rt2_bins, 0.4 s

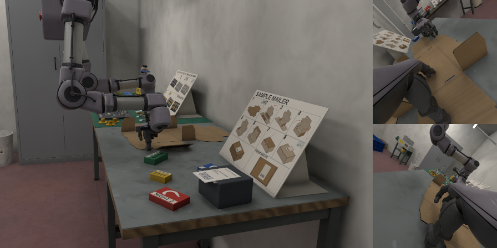R 285 -170 15, -1 35 -94, -2 94 35, 33, tips 15 14 111, 24 80 112, 5 44 75, -11 40 66, -27 38 60. L 389 122 15, 1 -2 -100, -1 100 -2, 96, tips 15 10 123, 26 -106 124, 5 -107 124, -16 -107 122, -39 -101 104. Base. Camera -48 -1474 420, 36 91 -23, 93 -36 3

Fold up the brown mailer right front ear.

0 128 134 124 127 128 128 165 128 127 128 128 128 128 128 128 128 128 128 128 128 128 128 128 128 128 128 128 128 27 128 128 128 128 128 128 128 128 128 128 128 128 128 128 128 128 128 128
